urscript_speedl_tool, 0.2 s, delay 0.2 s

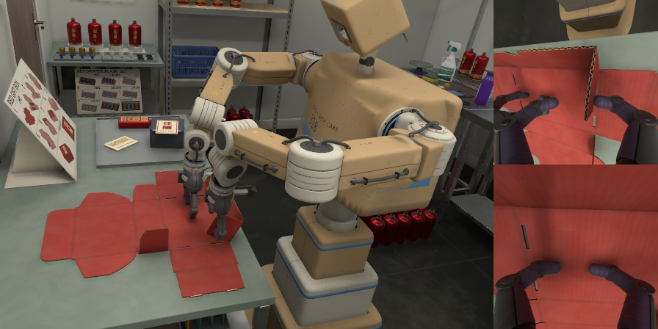R -99 687 969, -7 100 1, 29 3 -96, 37, tips 0 -28 127, 0 25 126. L -23 636 854, -9 94 32, 29 33 -90, 49, tips 0 33 130, 0 -32 131. Base. Camera 685, 5 47 88, 100 -10 0

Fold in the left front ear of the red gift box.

speedl(in_tool([0.001, -0.003, 0.000, 0.00, 0.00, 0.00]), a=5) # right
rq_move(160) # right
set_thumb([0.000, 0.000, 0.000]) # right
set_index([0.000, 0.000, 0.000]) # right
speedl(in_tool([0.087, -0.066, 0.056, -0.06, 0.01, 0.02]), a=5) # left
rq_move(159) # left
set_thumb([0.000, 0.000, 0.000]) # left
set_index([0.000, 0.000, 0.000]) # left
set_base([0.000, 0.000, 0.00])
